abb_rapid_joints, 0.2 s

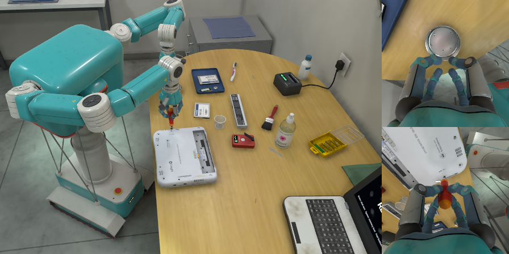R joints 109 24 -71 75 102 -96 -69, 477 18 875, -2 1 -100, -81 58 2, 17, tips 0 -15 122, 14 0 122, 0 15 122, -16 0 122. L joints 73 87 -45 141 -73 94 18, 313 290 840, 0 0 -100, 57 -82 0, 22, tips 0 18 123, 18 0 123, 0 -18 123, -18 0 123. Torso joints 251. Base. Camera 921 -764 1674, -30 65 -69, 90 44 3
T_ROB_R: MoveAbsJ [108.7,24.3,-70.9,75.4,101.8,-95.6,-69.3], vmax, fine, tool0;
T_ROB_R: g_MoveTo 16.6;
T_ROB_R: Set_thumb [0.0,-15.5,121.5];
T_ROB_R: Set_index [13.9,0.0,122.1];
T_ROB_R: Set_middle [0.0,14.5,122.1];
T_ROB_R: Set_ring [-16.2,0.0,122.1];
T_ROB_L: MoveAbsJ [73.3,87.4,-44.9,141.4,-72.7,93.7,18.3], vmax, fine, tool0;
T_ROB_L: g_MoveTo 21.8;
T_ROB_L: Set_thumb [0.0,17.7,123.4];
T_ROB_L: Set_index [17.8,0.0,122.9];
T_ROB_L: Set_middle [0.0,-17.5,123.4];
T_ROB_L: Set_ring [-18.0,0.0,123.1];
Set_torso [250.5];
Set_base [0.0,0.0,0.0];

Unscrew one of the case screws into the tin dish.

T_ROB_R: MoveAbsJ [107.3,23.7,-68.5,75.3,99.8,-97.5,-97.0], vmax, fine, tool0;
T_ROB_R: g_MoveTo 1.9;
T_ROB_R: Set_thumb [1.0,14.2,97.7];
T_ROB_R: Set_index [-25.1,6.0,85.1];
T_ROB_R: Set_middle [5.0,-25.5,84.2];
T_ROB_R: Set_ring [22.7,8.0,88.1];
T_ROB_L: MoveAbsJ [73.3,87.3,-44.9,141.5,-72.7,93.8,18.3], vmax, fine, tool0;
T_ROB_L: Set_thumb [0.0,17.2,123.5];
T_ROB_L: Set_index [17.7,0.0,122.9];
T_ROB_L: Set_middle [0.0,-17.8,123.5];
